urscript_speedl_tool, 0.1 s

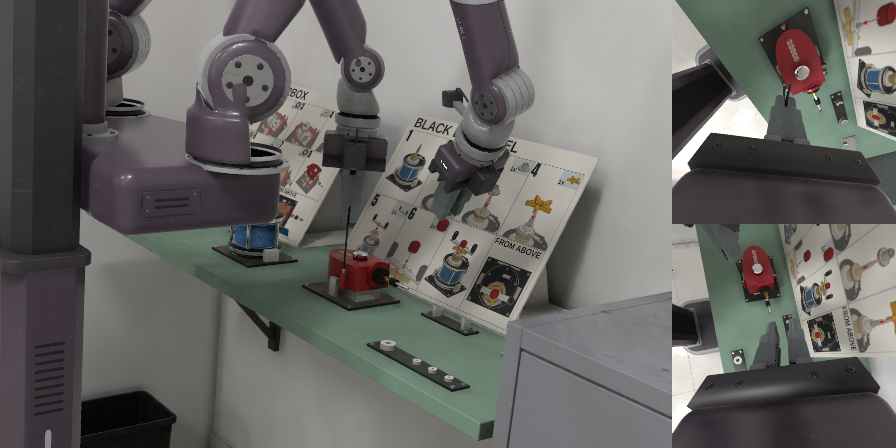R 188 320 1461, -17 79 58, 82 -22 53, 16. L 51 365 1556, -1 100 0, 100 1 -2, 2. Base. Camera 511, 2 24 97, 100 -8 0

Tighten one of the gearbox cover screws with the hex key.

speedl(in_tool([0.000, 0.000, 0.000, 0.00, 0.00, 0.00]), a=5) # right
rq_move(211) # right
speedl(in_tool([0.000, 0.000, 0.000, 0.00, -0.01, -2.19]), a=5) # left
rq_move(255) # left
set_base([0.000, 0.000, 0.00])
